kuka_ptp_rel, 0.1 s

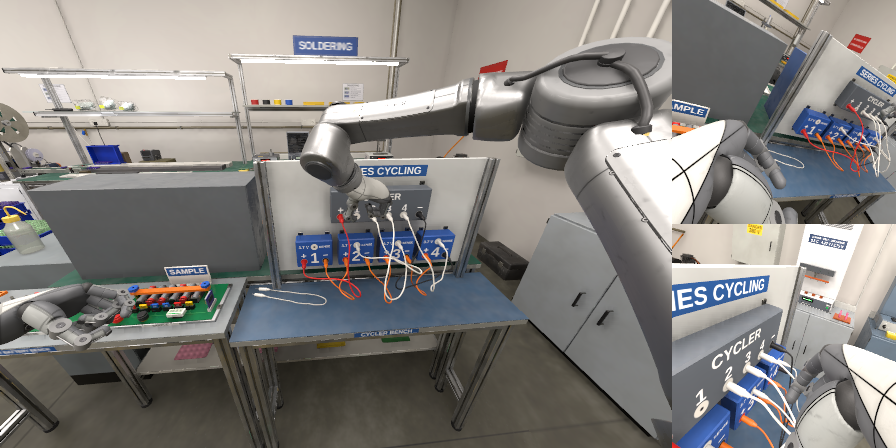R joints 122 42 -101 83 -95 101 -36, 670 -128 1102, 38 -2 -92, 14 -99 7, 34, tips 14 17 125, 16 86 127, 7 47 79, -10 43 70. L joints 3 54 30 111 -73 81 -144, 440 339 1023, -11 -88 -47, -99 8 9, 11, tips 17 -31 122, 18 -70 123, 7 -47 80, -11 -43 71. Torso joints 610. Base. Camera 145 -6 1340, 90 -7 -44, -8 -100 0

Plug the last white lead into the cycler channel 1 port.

R: PTP_REL {A1 -0.06, A2 -1.18, A3 0.88, A4 1.82, A5 -0.03, A6 -0.71, A7 1.11}
R: GRIP(37.1)
L: GRIP(10.5)
